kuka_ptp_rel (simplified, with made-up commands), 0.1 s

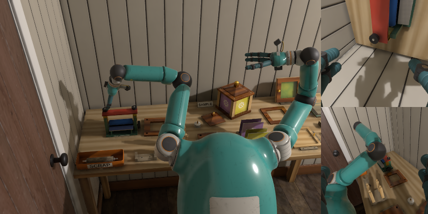R joints 117 66 12 114 118 -85 125, 311 -123 1294, 22 96 -19, 96 -25 -16, 126, tips 0 -75 146, 12 74 147, -12 74 147. L joints 154 14 81 113 -97 -87 -99, 432 519 1054, 43 33 -84, -90 5 -44, 99, tips 0 59 145, 12 -58 146, -12 -57 147. Torso joints 300. Base. Camera -822 247 1878, 81 1 -58, -1 -100 -3

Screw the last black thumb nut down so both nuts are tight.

L: GRIP(99.4)
